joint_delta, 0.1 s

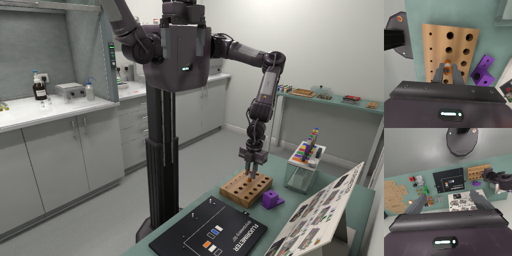R joints -4 147 32 108 -84 60 132, 391 -268 586, 0 0 -100, 0 100 0, 110. L joints 80 16 -119 82 -57 -6 73, 449 67 74, 0 0 -100, 100 9 0, 20. Torso joints 926. Base. Camera 904 -712 639, -68 63 -38, 68 74 2

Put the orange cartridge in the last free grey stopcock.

L504503502506496500502491 B500500500
